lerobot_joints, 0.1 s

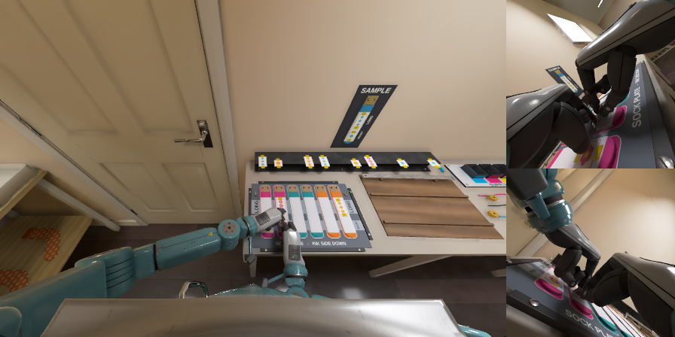R joints 4 28 -76 97 97 78 -66, 339 -112 31, 77 0 -64, 64 -12 76, 0, tips 15 40 124, 16 52 126, 6 44 66. L joints 28 19 -77 85 -50 -7 82, 371 -105 18, 30 -51 -80, -40 70 -60, 0, tips 21 -44 80, 17 -50 125, 6 -44 75. Torso joints 425. Base. Head 0 50. Camera 110 1 627, 64 0 -77, 0 -100 0
{"right_j1.pos": 4.1, "right_j2.pos": 27.9, "right_j3.pos": -75.7, "right_j4.pos": 97.2, "right_j5.pos": 97.3, "right_j6.pos": 78.3, "right_j7.pos": -65.6, "right_grip.pos": 0, "right_thumb_x.pos": 15.4, "right_thumb_y.pos": 40.0, "right_thumb_z.pos": 124.4, "right_index_x.pos": 16.5, "right_index_y.pos": 52.0, "right_index_z.pos": 125.7, "right_middle_x.pos": 6.4, "right_middle_y.pos": 43.6, "right_middle_z.pos": 66.4, "left_j1.pos": 27.8, "left_j2.pos": 18.6, "left_j3.pos": -76.6, "left_j4.pos": 84.5, "left_j5.pos": -50.4, "left_j6.pos": -7.0, "left_j7.pos": 81.8, "left_grip.pos": 0, "left_thumb_x.pos": 20.9, "left_thumb_y.pos": -44.1, "left_thumb_z.pos": 80.2, "left_index_x.pos": 17.3, "left_index_y.pos": -50.2, "left_index_z.pos": 125.3, "left_middle_x.pos": 5.8, "left_middle_y.pos": -44.0, "left_middle_z.pos": 74.6, "t1.pos": 424.5, "forward.pos": 0.0, "left.pos": 0.0, "turn_left.pos": 0.0, "pan.pos": 0.1, "tilt.pos": 50.0}

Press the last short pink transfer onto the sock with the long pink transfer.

{"right_j1.pos": 4.1, "right_j2.pos": 28.1, "right_j3.pos": -75.6, "right_j4.pos": 97.9, "right_j5.pos": 97.5, "right_j6.pos": 78.2, "right_j7.pos": -66.1, "right_grip.pos": 0, "right_thumb_x.pos": 15.8, "right_thumb_y.pos": 39.4, "right_thumb_z.pos": 124.2, "right_index_x.pos": 16.5, "right_index_y.pos": 54.0, "right_index_z.pos": 125.7, "right_middle_x.pos": 6.4, "right_middle_y.pos": 43.7, "right_middle_z.pos": 66.3, "left_j1.pos": 26.9, "left_j2.pos": 18.2, "left_j3.pos": -75.5, "left_j4.pos": 83.0, "left_j5.pos": -51.1, "left_j6.pos": -5.7, "left_j7.pos": 81.7, "left_grip.pos": 0, "left_thumb_x.pos": 20.9, "left_thumb_y.pos": -44.2, "left_thumb_z.pos": 80.3, "left_index_x.pos": 17.3, "left_index_y.pos": -48.1, "left_index_z.pos": 124.3, "left_middle_x.pos": 5.8, "left_middle_y.pos": -44.0, "left_middle_z.pos": 74.5, "t1.pos": 424.2, "forward.pos": 0.0, "left.pos": 0.0, "turn_left.pos": 0.0, "pan.pos": 0.0, "tilt.pos": 49.9}
